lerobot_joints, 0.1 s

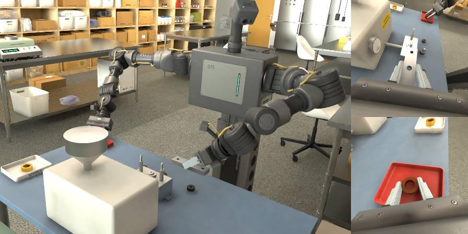R joints 79 84 -117 114 -3 -11 -101, 499 -442 861, 71 31 -63, 40 -92 0, 41. L joints 107 37 -125 83 -17 44 -108, 619 162 1011, 0 -77 -64, -100 0 0, 32. Torso joints 716. Base. Camera 1436 659 1516, -77 -53 -34, -58 81 5
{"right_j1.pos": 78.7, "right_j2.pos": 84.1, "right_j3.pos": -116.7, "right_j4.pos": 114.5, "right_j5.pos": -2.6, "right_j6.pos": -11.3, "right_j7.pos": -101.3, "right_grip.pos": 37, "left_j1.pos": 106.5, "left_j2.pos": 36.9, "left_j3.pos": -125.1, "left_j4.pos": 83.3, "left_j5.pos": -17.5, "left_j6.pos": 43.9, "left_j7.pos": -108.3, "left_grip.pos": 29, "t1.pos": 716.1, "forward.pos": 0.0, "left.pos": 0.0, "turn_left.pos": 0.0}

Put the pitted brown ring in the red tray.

{"right_j1.pos": 78.6, "right_j2.pos": 84.0, "right_j3.pos": -116.7, "right_j4.pos": 114.4, "right_j5.pos": -2.6, "right_j6.pos": -11.3, "right_j7.pos": -101.3, "right_grip.pos": 47, "left_j1.pos": 106.6, "left_j2.pos": 37.0, "left_j3.pos": -125.1, "left_j4.pos": 83.4, "left_j5.pos": -17.4, "left_j6.pos": 43.9, "left_j7.pos": -108.2, "left_grip.pos": 0, "t1.pos": 716.2, "forward.pos": 0.0, "left.pos": 0.0, "turn_left.pos": 0.0}
